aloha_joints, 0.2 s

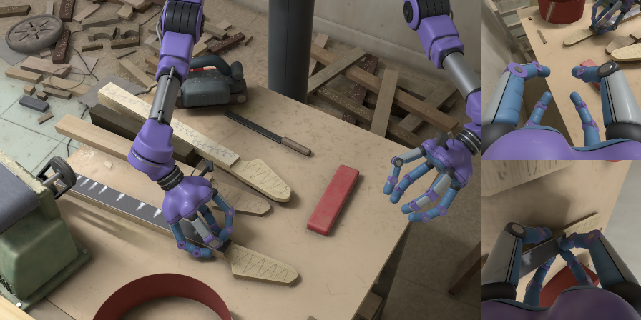R joints 58 14 26 69 -81 -8, 862 -305 36, 42 50 -75, 87 1 50, 31, tips 0 -39 178, 12 -1 167, -1 12 167, -37 6 178. L joints 57 5 33 85 -86 82, 864 115 126, 36 -77 -52, -48 -63 60, 66, tips 0 43 179, 42 0 179, 0 -43 179, -43 0 179. Camera 1640 -306 1185, -67 5 -74, 10 99 -2
[0.998, 0.089, 0.582, 1.478, -1.505, 1.429, 0.34, 0.000, 0.043, 0.179, 0.042, 0.000, 0.179, 0.000, -0.043, 0.179, -0.043, 0.000, 0.179, 1.021, 0.245, 0.446, 1.207, -1.411, -0.139, 0.16, 0.000, -0.039, 0.178, 0.012, -0.001, 0.167, -0.001, 0.012, 0.167, -0.037, 0.006, 0.178]

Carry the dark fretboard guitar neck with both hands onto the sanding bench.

[0.999, 0.088, 0.581, 1.478, -1.505, 1.428, 0.34, 0.000, 0.043, 0.179, 0.043, 0.000, 0.179, 0.000, -0.043, 0.179, -0.043, 0.000, 0.179, 1.020, 0.245, 0.443, 1.205, -1.401, -0.146, 0.08, 0.000, -0.030, 0.174, 0.011, 0.000, 0.166, 0.000, 0.011, 0.167, -0.024, 0.001, 0.173]
